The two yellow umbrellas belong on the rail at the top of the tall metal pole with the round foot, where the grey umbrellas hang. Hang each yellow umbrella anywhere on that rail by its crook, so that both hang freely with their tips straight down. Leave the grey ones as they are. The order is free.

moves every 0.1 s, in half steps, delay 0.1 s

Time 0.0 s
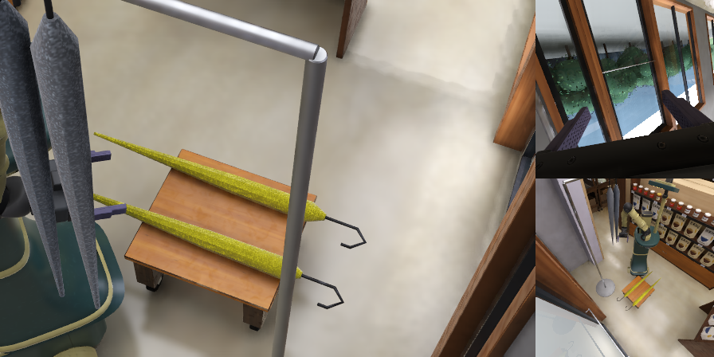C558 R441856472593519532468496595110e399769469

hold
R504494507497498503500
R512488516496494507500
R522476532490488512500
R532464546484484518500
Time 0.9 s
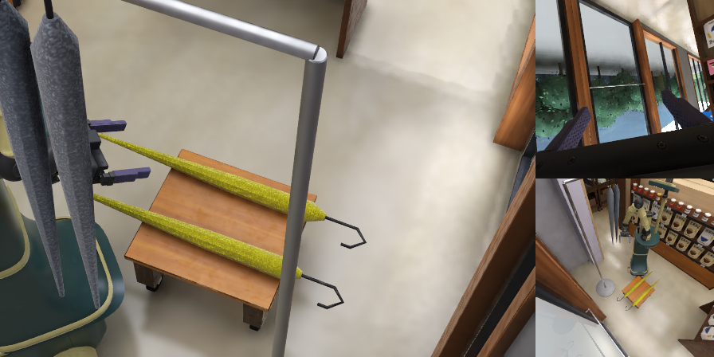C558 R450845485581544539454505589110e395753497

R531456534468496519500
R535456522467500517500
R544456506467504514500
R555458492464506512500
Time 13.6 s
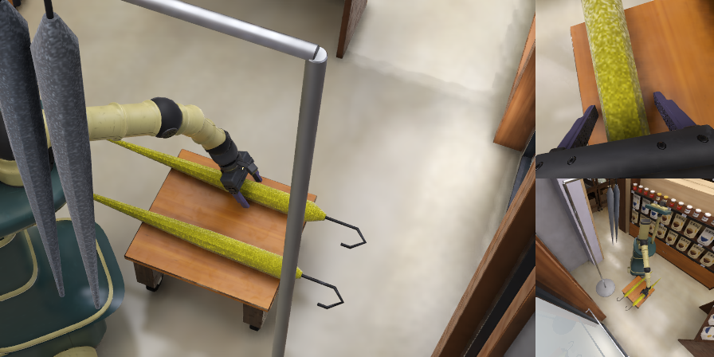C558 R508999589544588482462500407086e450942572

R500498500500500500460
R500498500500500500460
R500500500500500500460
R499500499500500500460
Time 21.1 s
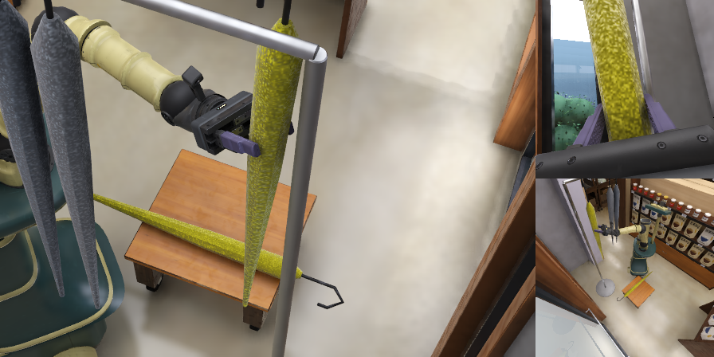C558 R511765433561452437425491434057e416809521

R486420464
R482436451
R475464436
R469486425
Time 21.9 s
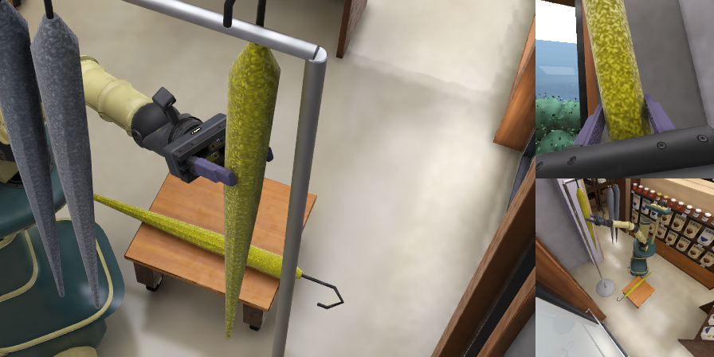C558 R502753410561452437425491434057e416814499

R497548497
R499540499
R499532499
R500528500
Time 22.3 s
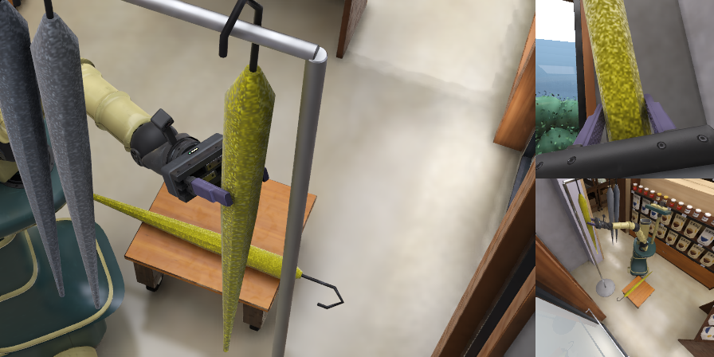C558 R501762409561452437425491434057e413812501

R497520500
R499512499
R499506499
hold
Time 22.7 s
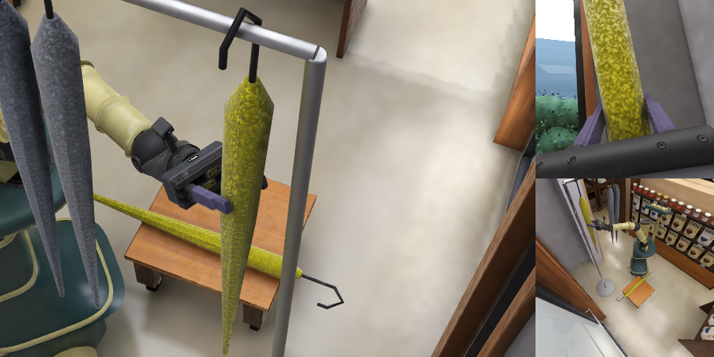C558 R501767409561452437425491434057e412811502

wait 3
R500498500
R500502500
R500508500
R499510499
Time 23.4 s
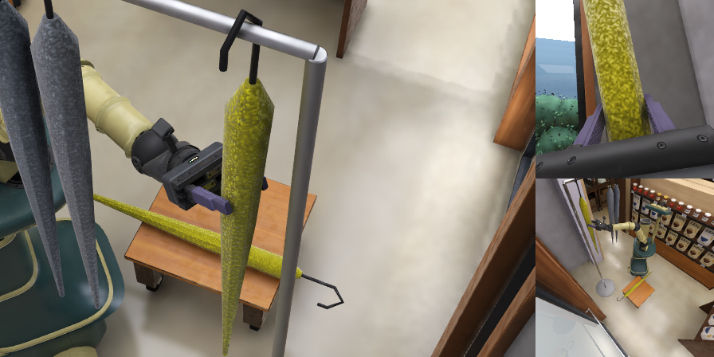C558 R501768409561452437425491434057e412811502

R499510499
R497510497
R500498500500500500500
R501498499501500499500
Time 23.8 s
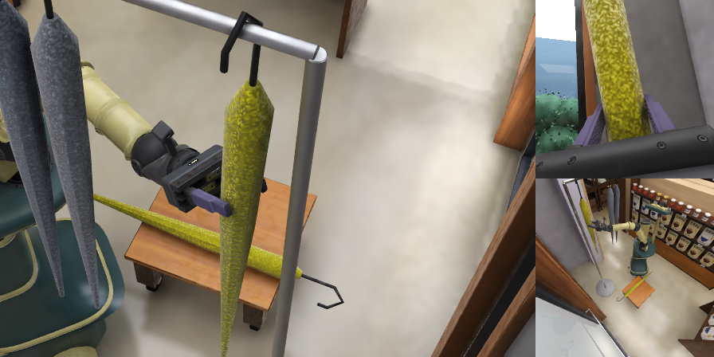C558 R501769410562452438426490434057e411811502

R501498499
hold
hold
hold
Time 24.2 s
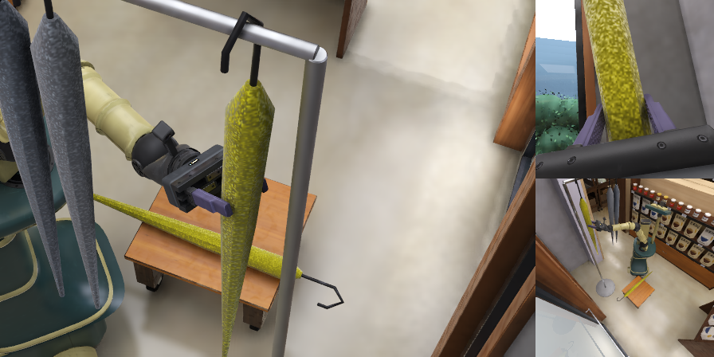C558 R501769409562451438426490434057e411811502

R499500499501500499529
hold
R499500499
hold
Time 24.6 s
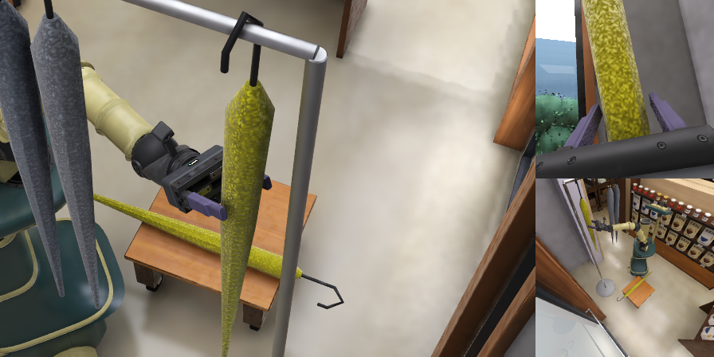C558 R501769409561451438426491434084e411811502

hold
hold
hold
R494504508
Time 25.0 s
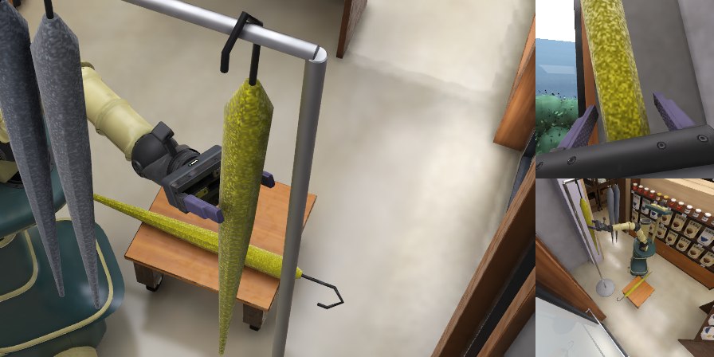C558 R501769409561451438426491434086e411811502

R485508516500502503500
R475512532
R464520547500500500500
R457530565
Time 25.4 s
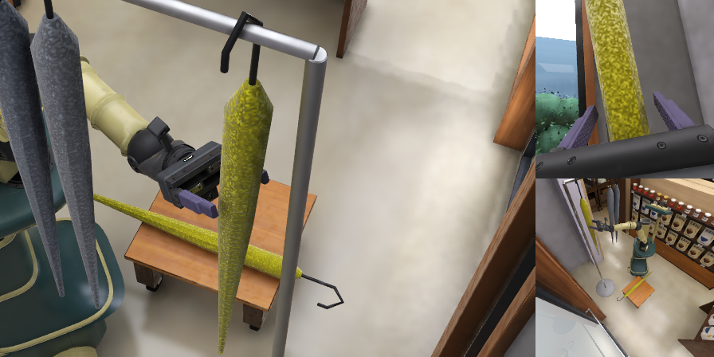C558 R498771413561452437425490434086e408808506

R454536579
R462542588501502501500
R473550585503502503500
R487566580505500506500
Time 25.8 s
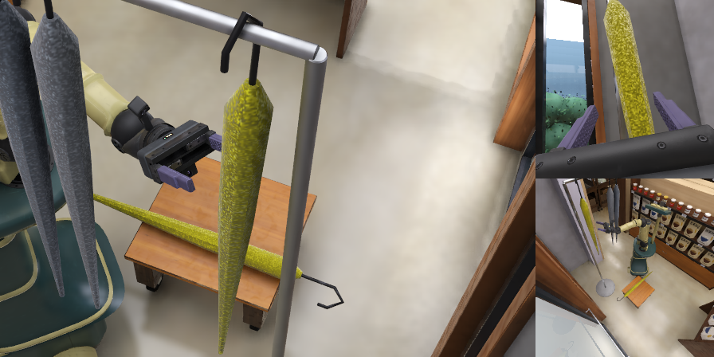C558 R489779429561452437425490435086e393803517

R498582573508498509500
R506592568511498512500
R511598561512498513500
R514600556512498513500
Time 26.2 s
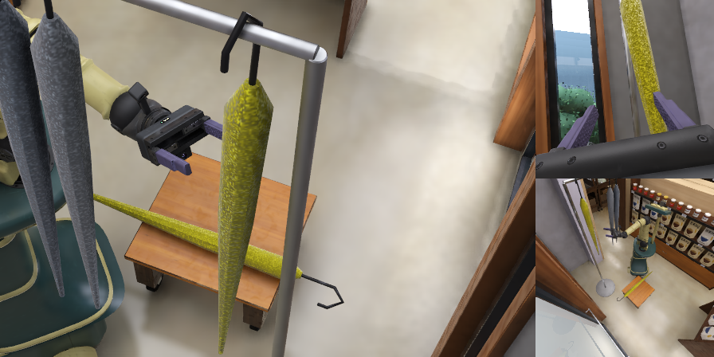C558 R488795446564459435426490434086e384801522

R518604552514498515500
R520606550514498515500
R521606549512498516500
R520606547514498517500
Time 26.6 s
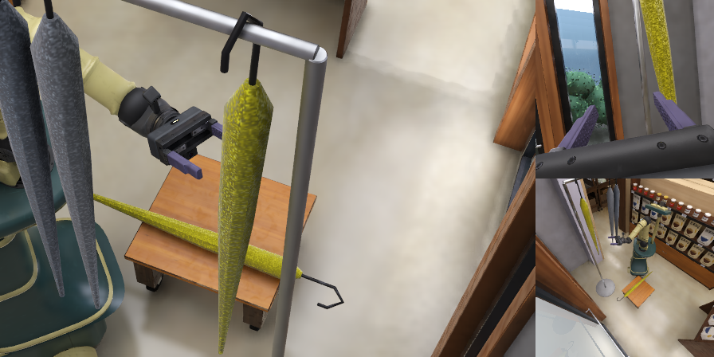C558 R491818457568472433428489432086e384801523

R515606546515498516500
R514608547514498515500
R514608547512498516500
R514608547514498517500
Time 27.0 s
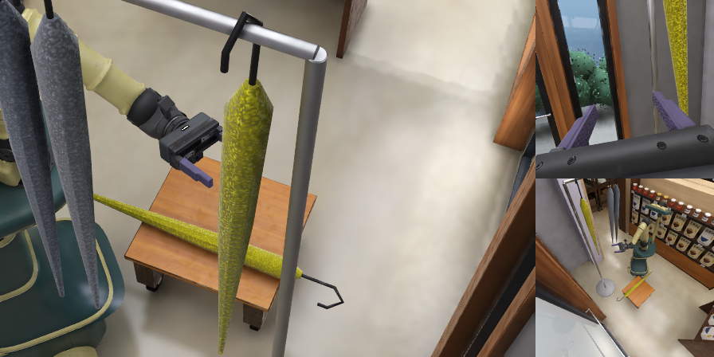C558 R494841468572487432430487429086e391802523

R510606548514498517500
R508608547512498516500
R507608548512498516500
R507608548514498517500
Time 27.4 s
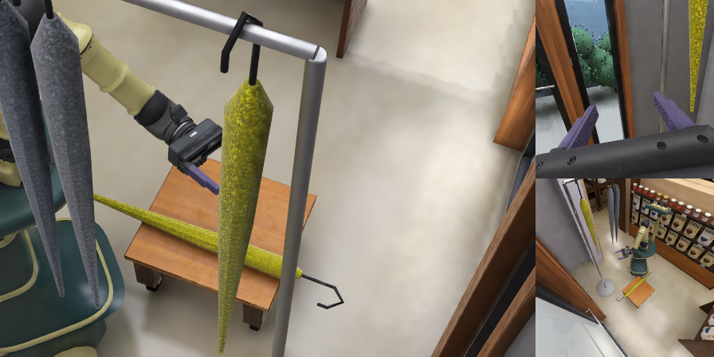C558 R496861477573501432433486427086e401804525

R505608550514498517500
R504608548514498517500e566526506
R503608547514498517500e568530505
R500608547512498519500
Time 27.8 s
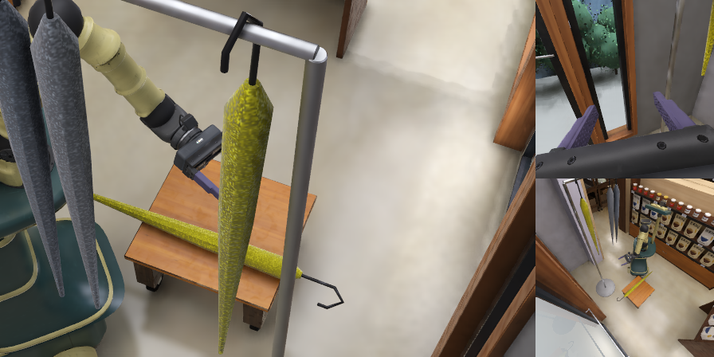C558 R498887489573518434436485425086e415809527

R500610550511496517500
R497608549512496516500
R496608548514496517500
R493608548514496517500
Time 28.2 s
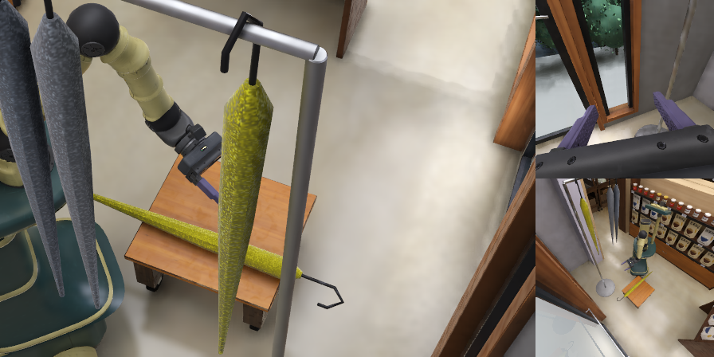C558 R498911499571533438440484422086e431817530

R493608548512496516500
R490608548511496517500e566562515
R489608546511496517500
R487608545512496516500
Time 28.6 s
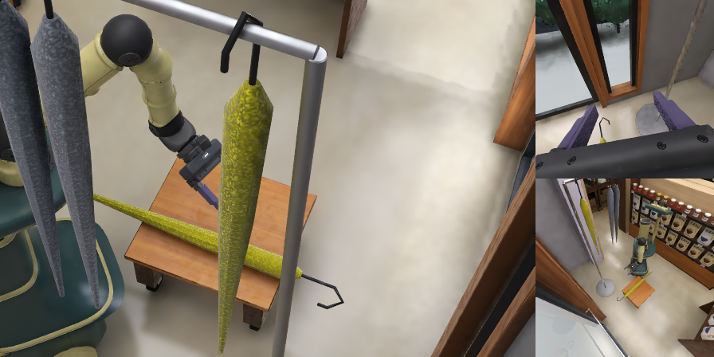C558 R496934509568547443444484419086e445829534

R487608548512496516500
R484606548512496516500
R483606546512496516500e548576510
R483606546512494516500
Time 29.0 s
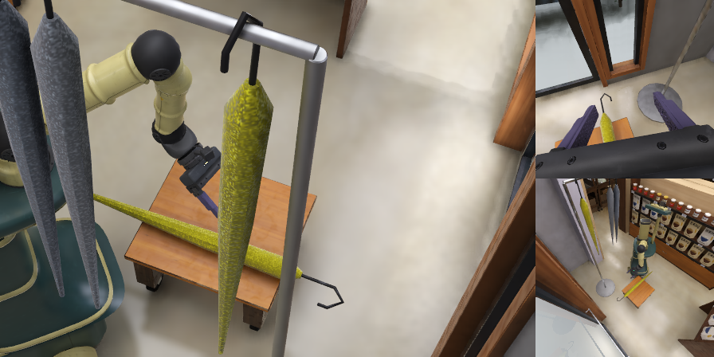C558 R493958519563559450448484416086e457845538

R482608545512494516500
R480606546512496516500
R480606546512496516500
R479606545512494516500e527586508
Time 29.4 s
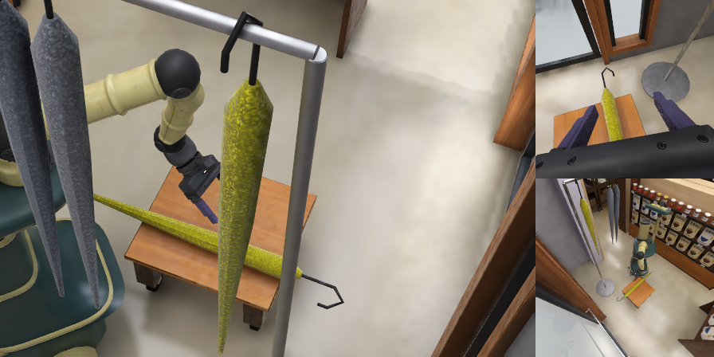C558 R490981529557570457452486413086e466863541

R479604545511494515500e524588502
R477604546511494515500
R477604546511496515500
R476604544511496517500
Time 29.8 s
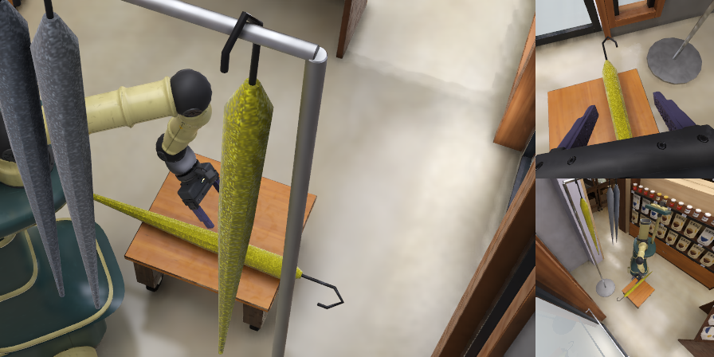C558 R485999539550579465457488411086e471882544

R477598540509494516500
R483576532508496512500
R488550522507498507500
R494524511
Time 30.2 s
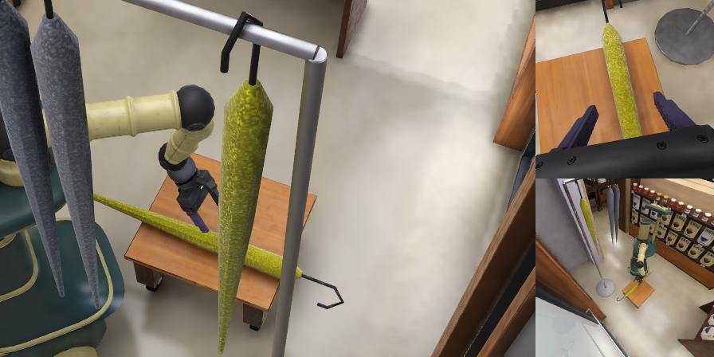C558 R481999547542586472461490409086e472899547

hold
R500498500
hold
hold
hold
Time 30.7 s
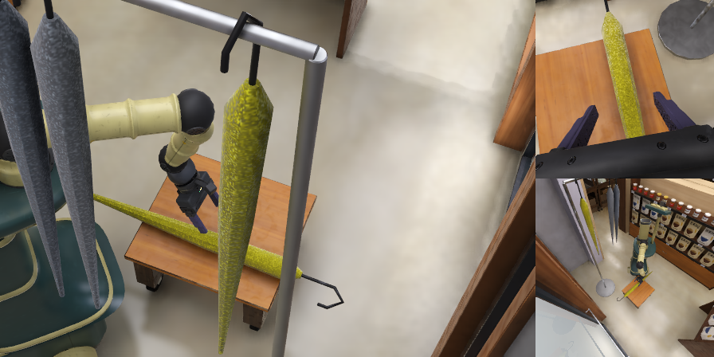C558 R480999549541587474461491408086e472901547

R504520496500498500500e500522494
R512546492e499548490
R517574486e496570487
R523590484501498499500
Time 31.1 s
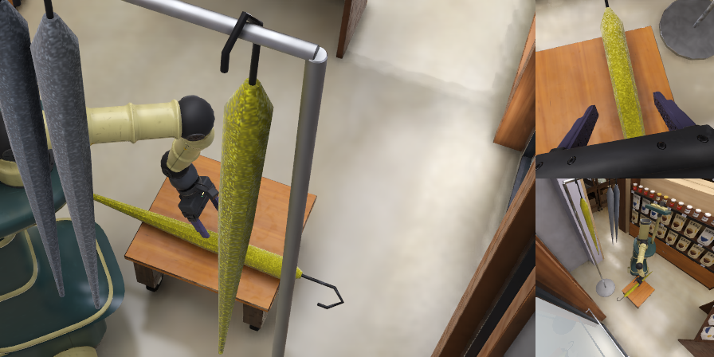C558 R482999548541587474462491408086e472906546

R525588482
R523574484
R519560488500500500500
R516548491
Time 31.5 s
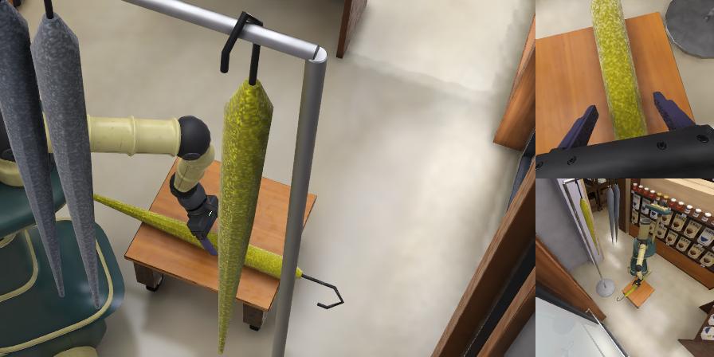C558 R487999544542587475463491408086e469923544

R513534493
R509522495
R504510499
hold
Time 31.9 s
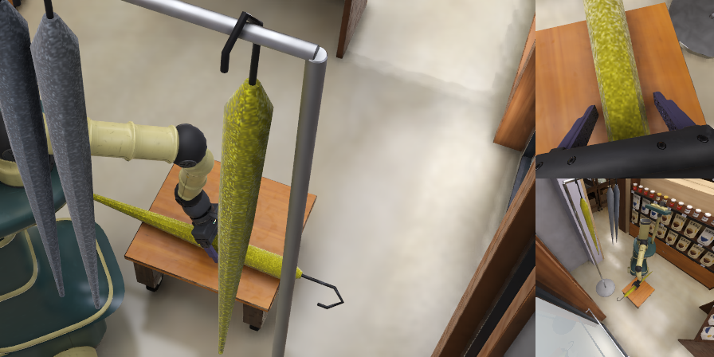C558 R489999543542587475463491408086e467930544

hold
R500498500500500500460
R500498500500500500460
R500500500500500500460
R500500500500500500460
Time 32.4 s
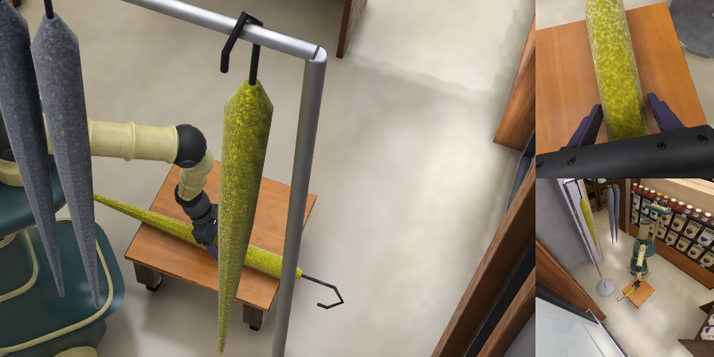C558 R489999543542587475463491408058e467931544

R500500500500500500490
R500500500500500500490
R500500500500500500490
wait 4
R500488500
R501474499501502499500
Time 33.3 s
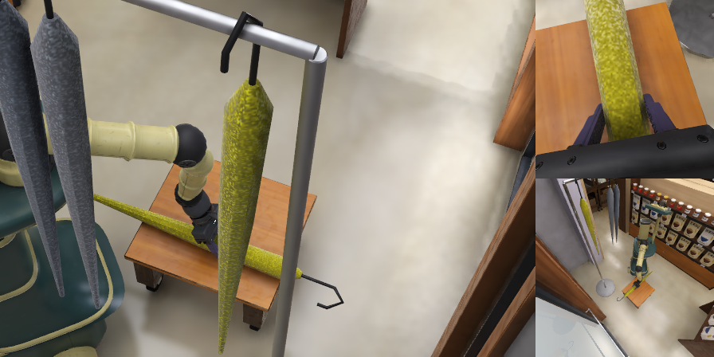C558 R489999543542587475463491408056e467931544

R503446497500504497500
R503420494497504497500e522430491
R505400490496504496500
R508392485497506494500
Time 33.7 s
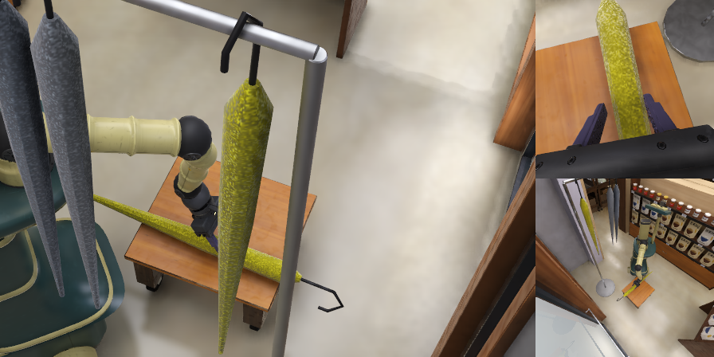C558 R490999542543586473461491409057e470921542

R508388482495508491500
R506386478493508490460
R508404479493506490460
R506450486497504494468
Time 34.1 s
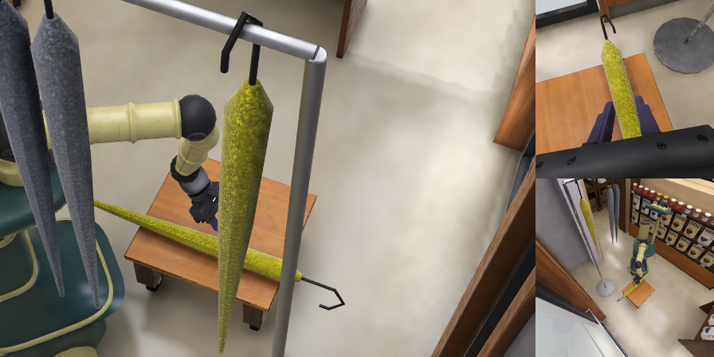C558 R491999539546583469456491411032e473900541

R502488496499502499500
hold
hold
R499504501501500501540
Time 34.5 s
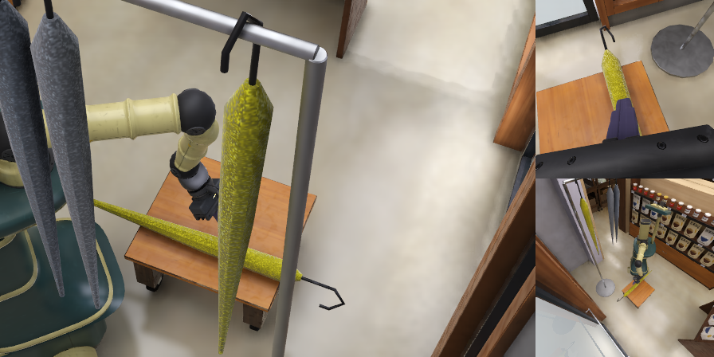C558 R492999537548581467454491412000e473894541

R496512504501498501540
R491520505501496501540
R488526508501496504540
R487532509503496506538
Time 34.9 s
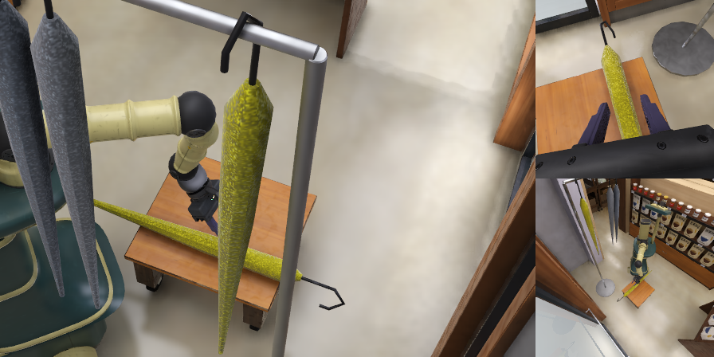C558 R490999538547582468456491411058e473896541

R484542512504494507500
R481552512504494507500
R480564513504494507500
R485576511503494506500
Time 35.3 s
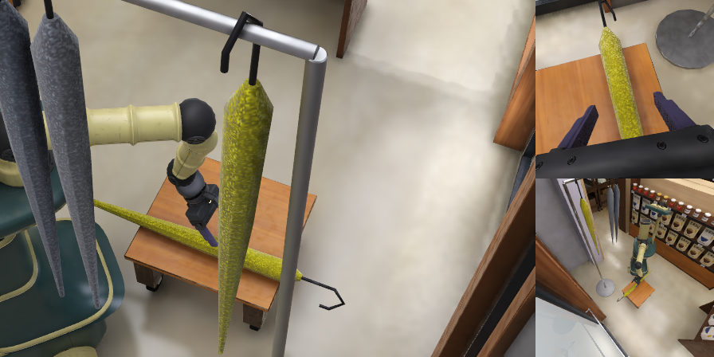C558 R487999541544585472460491409086e473904542

R493584507503494506500e490578495
R501582499
R509572495
R510558493
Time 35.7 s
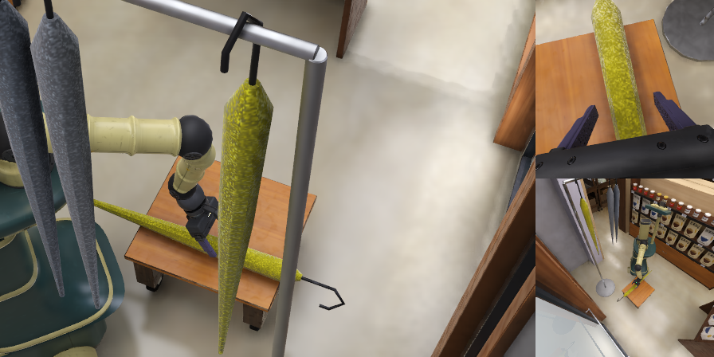C558 R486999542542587475463491408086e470919542

R510546493
R509534495
R506522497
R504510499
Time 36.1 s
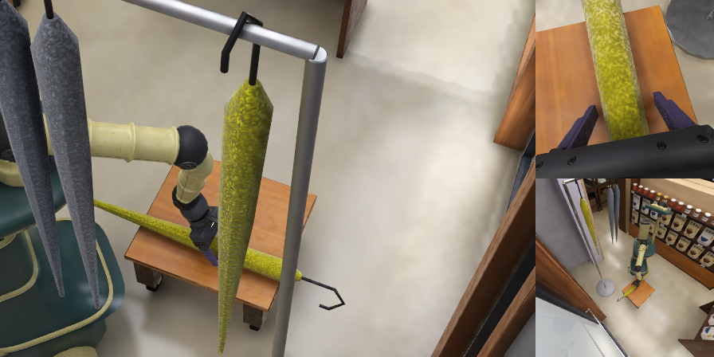C558 R488999540542587475463491408086e468930542

hold
hold
R500498500500500500460
R500498500500500500460
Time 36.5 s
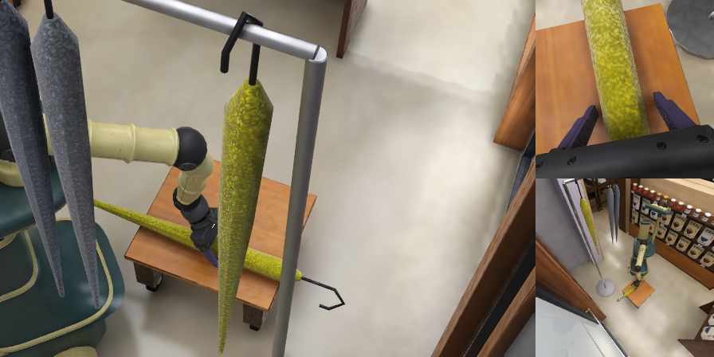C558 R488999540542587475463491407086e467931542

R500500500500500500460
R499500499500500500460
R499500499500500500490
R500500500500500500490
R500500500500500500490
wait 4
R500488500
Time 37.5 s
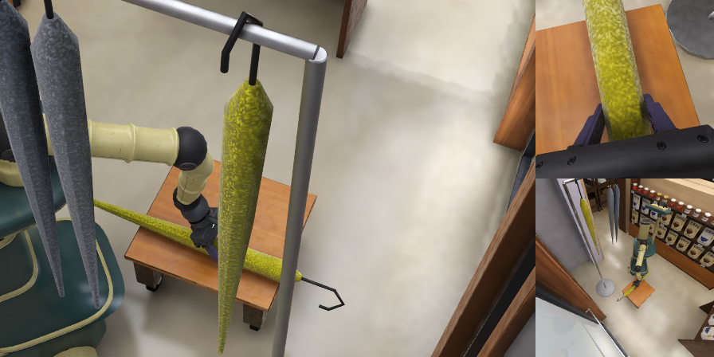C558 R488999540542587475463491407056e467931542

R501474499499502499500
R504446499499506496500
R506420497499508493500
R507398493497508491500e522414491
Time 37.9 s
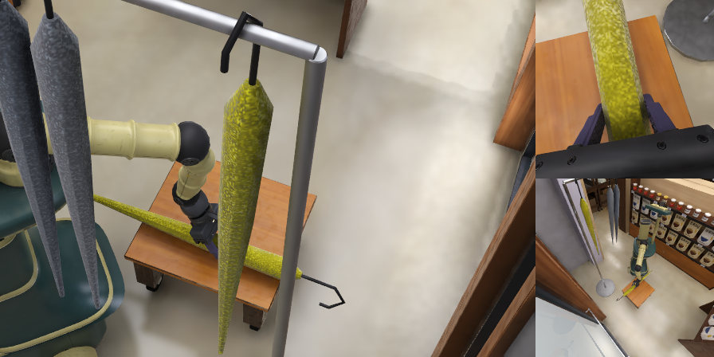C558 R489999540543586474461491408056e469926542

R507388490495510491500
R508386485493510490500
R509386483493508487500
R509386478493508487500
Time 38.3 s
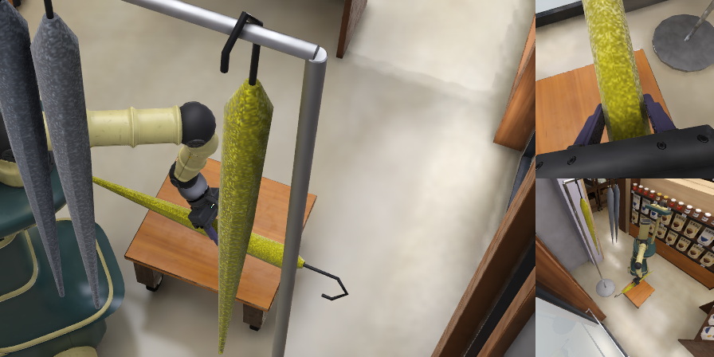C558 R490999538547582468454491411056e473906541

R511384473492510486500
R511386468489508485500e492414500
R508388465488508484500e489416497
R510388461486508483500e486418494
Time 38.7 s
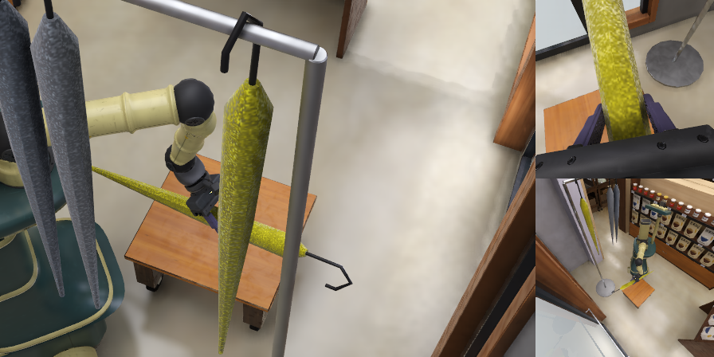C558 R492999531554574459448491415056e472886542

R511388459486508483500e480420499
R511388457486506483500e476420501
R509388456484506482500e475422499
R507388455484506482500
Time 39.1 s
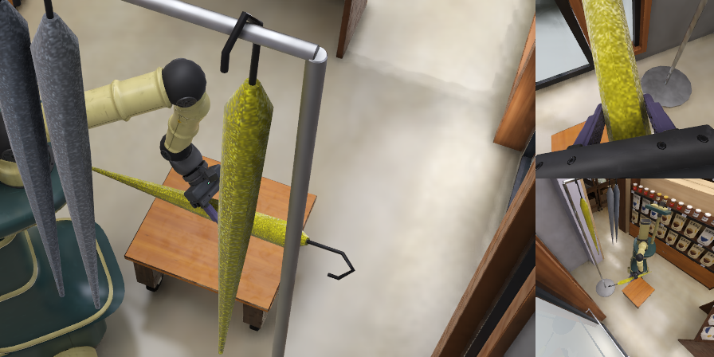C558 R494979522560561449442490419056e468868541

R507390455485506484500
R507388455486506483500
R506388456486506483500
R504388455485506484500
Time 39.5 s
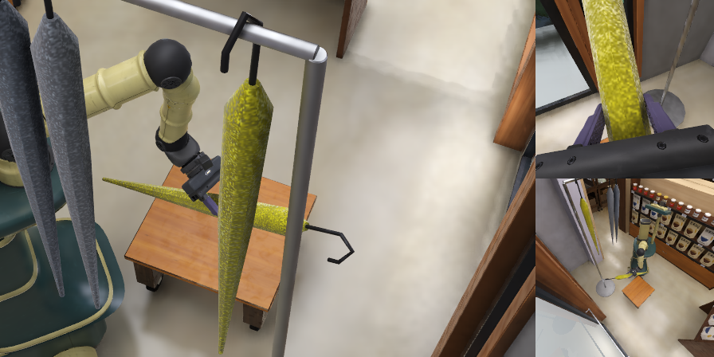C558 R496955512565547441438489423056e461851540

R504388455484506482500e454432486
R503386456484506482500e451436483
R503388456485506484500
R501386458486506483500
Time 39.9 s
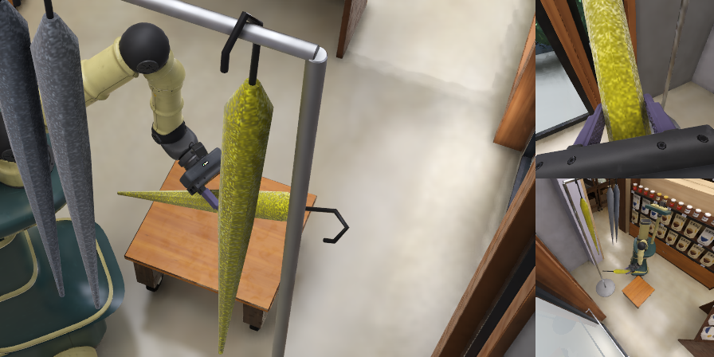C558 R497931503567532434433488426056e451836537

R500388456486506483500
R500388456485506484500
R500386456485506484500
R499386455485504484500
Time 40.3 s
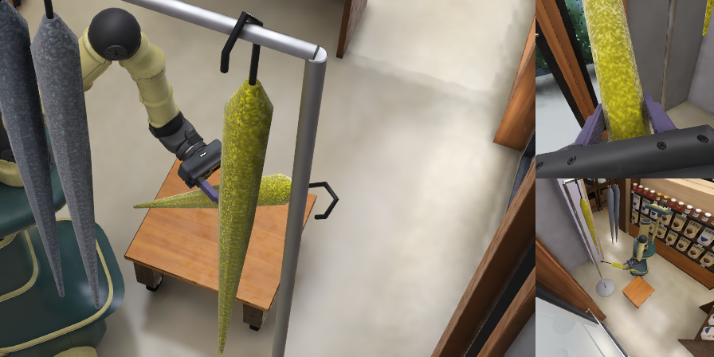C558 R497908494567517428429488431056e438823534

R497386456486504485500
R497388456486504485500
R497386459485504484500
R496388457486504485500
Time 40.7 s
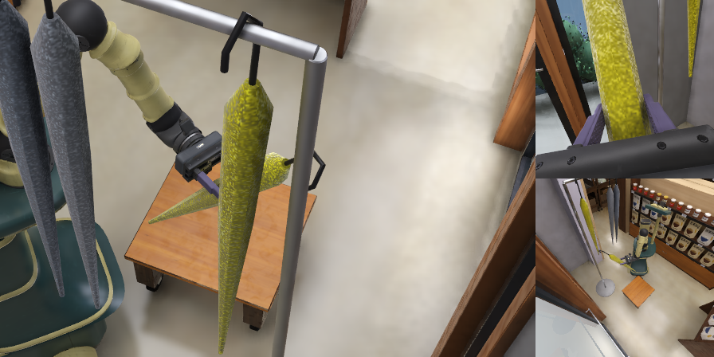C558 R496884484567502425426488434056e423813530

R494388456486506485500
R494388456486506485500
R496388457486504485500
R493388457488504487500
